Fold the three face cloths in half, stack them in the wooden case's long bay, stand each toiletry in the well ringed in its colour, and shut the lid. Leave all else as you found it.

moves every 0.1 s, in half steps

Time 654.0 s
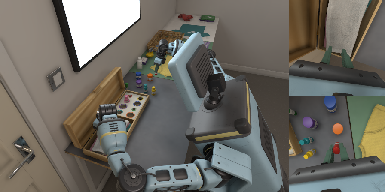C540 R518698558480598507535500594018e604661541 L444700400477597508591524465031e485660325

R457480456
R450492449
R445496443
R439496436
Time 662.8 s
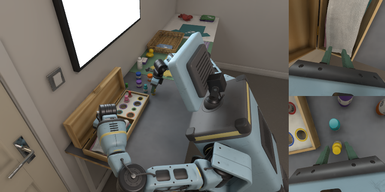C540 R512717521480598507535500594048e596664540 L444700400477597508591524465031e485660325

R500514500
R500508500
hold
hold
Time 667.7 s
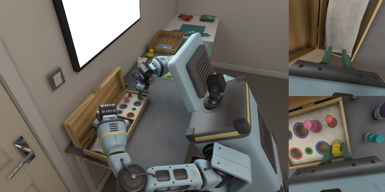C540 R488713502480598507535500594028e569660530 L444700400477597508591524465031e485660325

hold
hold
hold
R500504500
R500508500
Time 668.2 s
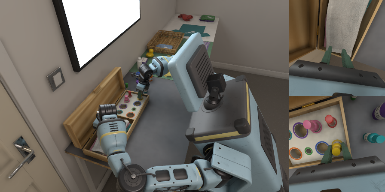C540 R488713502480598507535500594028e569660530 L444700400477597508591524465031e485660325

R500510500
R500510500
R500510500
R500510500
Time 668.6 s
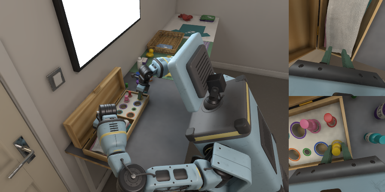C540 R488715502480598507535500594028e569661530 L444700400477597508591524465031e485660325

R500508500e502494500
Re502496500
hold
hold
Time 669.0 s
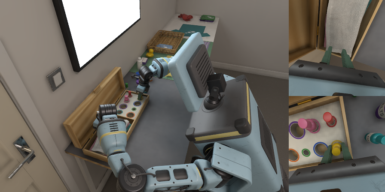C540 R488717502480598507535500594028e569661530 L444700400477597508591524465031e485660325

hold
hold
R500500500500500500510
R500500500500500500509
hold
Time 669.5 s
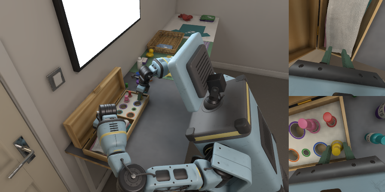C540 R488716502480598507535500594038e569661530 L444700400477597508591524465031e485660325

hold
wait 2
R502490500
R502480500
R502466500
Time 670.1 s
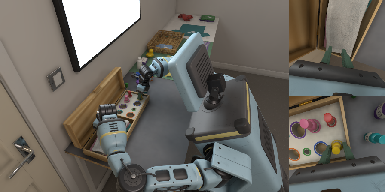C540 R488715502480598507535500594037e569660530 L444700400477597508591524465031e485660325

R502458498
R500456498
R501458504500500500506
R505462523
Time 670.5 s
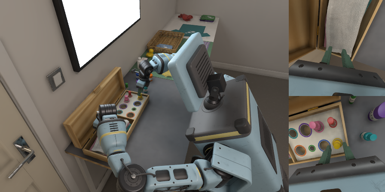C540 R488705502480598507535500594042e569657529 L444700400477597508591524465031e485660325

R512468546500500500507
R523484571e538492519
R529498586e549500524
R529510586
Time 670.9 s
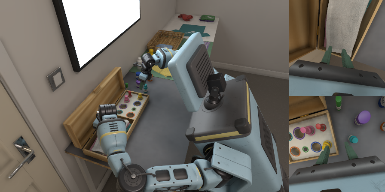C540 R493701516480598507535500594049e577656533 L444700400477597508591524465031e485660325

R527514576
R519516555
R512514534
R504510515
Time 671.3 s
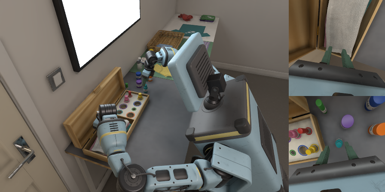C540 R497704527480598507535500594049e584659536 L444700400477597508591524465031e485660325

hold
R500500500
hold
R500500500
R500508500
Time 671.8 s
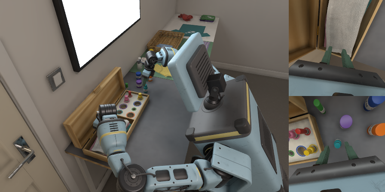C540 R497705529480598507535500594049e584659537 L444700400477597508591524465031e485660325

R500516500
R500526500
R500530500
R502532500
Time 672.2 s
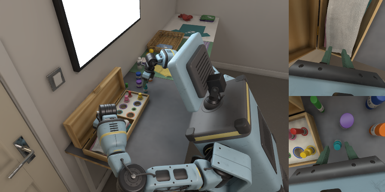C540 R497710529480598508535500594049e584661537 L444700400477597508591524465031e485660325

R500532500
R500530500
R500528500
R500520500
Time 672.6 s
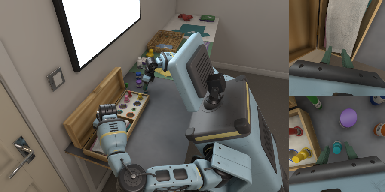C540 R498716529480598508535500594049e584664537 L444700400477597508591524465031e485660325

R500514500
hold
hold
R500500500500500500496
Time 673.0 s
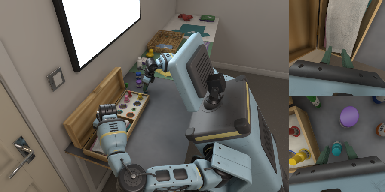C540 R497718529480598507535500594049e584665538 L444700400477597508591524465031e485660325

hold
R500500500500500500496
hold
R500500500500500500496
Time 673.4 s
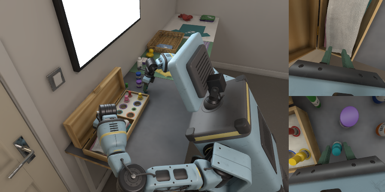C540 R498718529480598507535500594041e584665538 L444700400477597508591524465031e485660325

hold
R500500500500500500496
hold
R500500500500500500496
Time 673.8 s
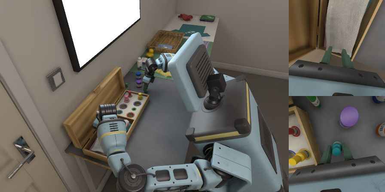C540 R498718529480598507535500594033e584665538 L444700400477597508591524465031e485660325

hold
R500500500500500500496
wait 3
R500490500500500500506
R500478500
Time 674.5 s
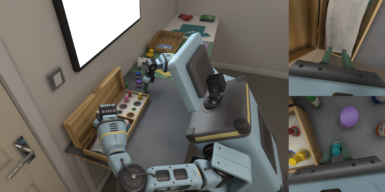C540 R498718529480598507535500594028e584664538 L444700400477597508591524465031e485660325

R500464500
R500456500
R500452498e499476496
R497450496e493472493
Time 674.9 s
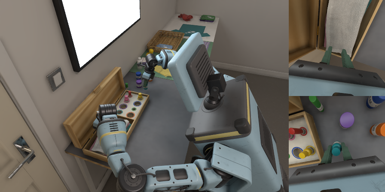C540 R498709528480598507535500594028e584661537 L444700400477597508591524465031e485660325

R486446482
R478448467
R471458458
R466474451
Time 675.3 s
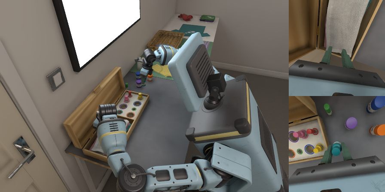C540 R493698522480598507535500594028e579656534 L444700400477597508591524465031e485660325

R459488442
R454494436
R448496429
R445496425e441486456
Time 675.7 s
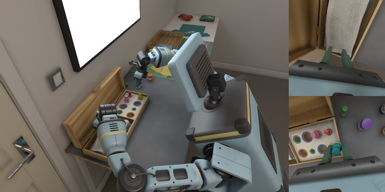C540 R485696511481598508535500594028e567654527 L444700400477597508591524465031e485660325

R445498423e438484450
R447498425
R445500423
R443502422
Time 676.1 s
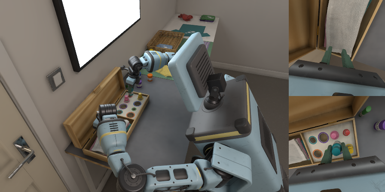C540 R473696495481598508535500594028e554651515 L444700400477597508591524465031e485660325

R445504423
R447506425
R454506434
R462510447
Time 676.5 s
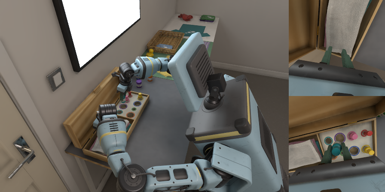C540 R460697476481598508535500594028e542652501 L444700400477597508591524465031e485660325

R469520458
R476532467
R484536480
R493534491
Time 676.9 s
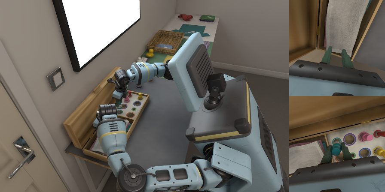C540 R455702469480598508535500594028e537656493 L444700400477597508591524465031e485660325

R498532498498500500500
R500528500
R500520500
R500512500
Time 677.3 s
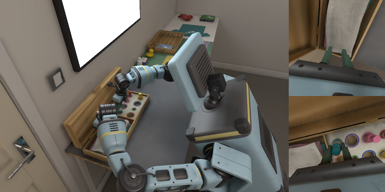C540 R455709469480598507535501594028e537659494 L444700400477597508591524465031e485660325

R500506500
hold
hold
hold
R498500500
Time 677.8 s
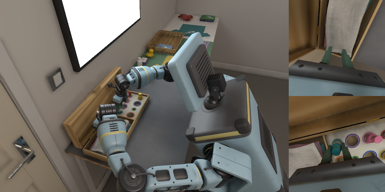C540 R455710469480598507535500594028e537659494 L444700400477597508591524465031e485660325

R498502502
R498506502
R498506500
R500506500
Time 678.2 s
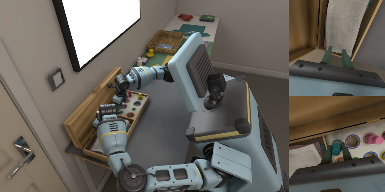C540 R454711469480598507535501594028e536660494 L444700400477597508591524465031e485660325

R500506500
R500506500
R500506500
R500508500
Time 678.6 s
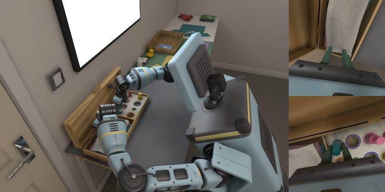C540 R454711469480598507535501594028e536660494 L444700400477597508591524465031e485660325

R500510500
hold
hold
hold
R500504500
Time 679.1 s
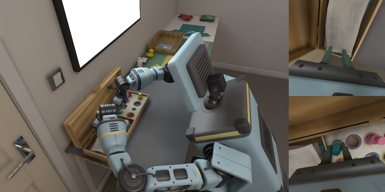C540 R454713469480598507535500594028e536661494 L444700400477597508591524465031e485660325

R500508500
R500512500
R500510500
R500510500
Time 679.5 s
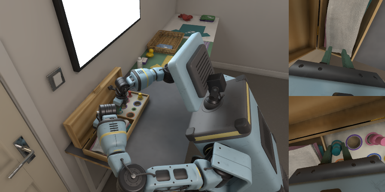C540 R454715469480598507535500594028e536662494 L444700400477597508591524465031e485660325

R498510500
hold
R500504502
R500502502
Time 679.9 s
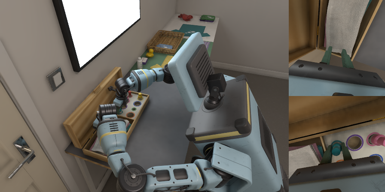C540 R454716469481598507535500594028e536663494 L444700400477597508591524465031e485660325

hold
hold
R498500500500500500510
R498500500500500500509
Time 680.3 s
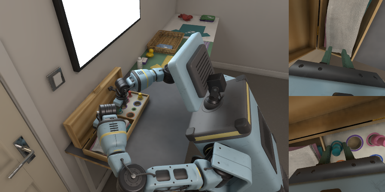C540 R454716469480598507535501594038e536663494 L444700400477597508591524465031e485660325

hold
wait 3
R502490500
R502478500
R502466500
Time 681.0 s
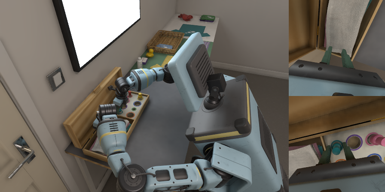C540 R454714469480598507535500594037e536662494 L444700400477597508591524465031e485660325

R502458498
R502458498
R502460502500500500503
R506458517
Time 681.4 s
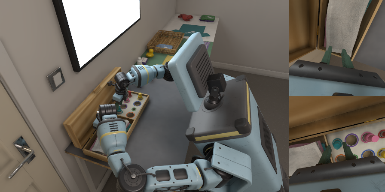C540 R455705469480598507535501594040e537657494 L444700400477597508591524465031e485660325

R514460534500500500503
R520472551e522480535
R526486564500500500503e530486548
R529494576e535492555
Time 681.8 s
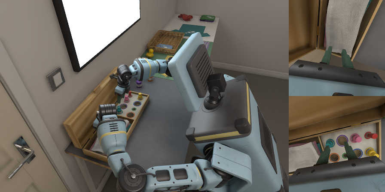C540 R459699479480598507535501594046e542654501 L444700400477597508591524465031e485660325

R532498585500500500504e537500557
R537502591
R538502596500500500504
R540502600
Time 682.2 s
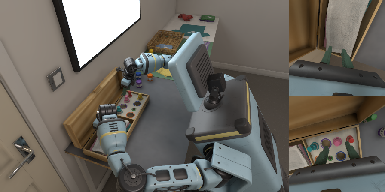C540 R466699498480598507535501594054e551654514 L444700400477597508591524465031e485660325

R540502602500500498503
R540500600
R538502598500500500504
R535502591
